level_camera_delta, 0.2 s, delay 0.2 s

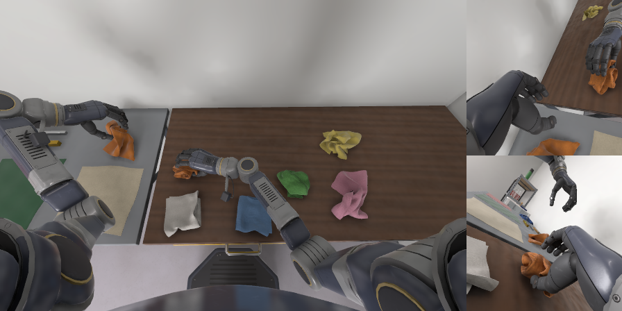R -171 619 335, -66 73 18, -70 -69 19, 55, tips 15 12 124, 21 82 126, 4 82 125, -13 82 122, -27 84 109. L -371 469 392, 19 97 15, -75 25 -61, 40, tips 15 -19 125, 21 -74 126, 4 -75 125, -12 -75 122, -28 -77 109. Base. Head 0 57. Camera 1471, 0 84 54, 100 0 0

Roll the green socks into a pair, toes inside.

R511488497498499493499t500500500i500500500m500500500r500500500l500499500 L500500500500500500499t500500500i500500500m500500500r500499500l500499500
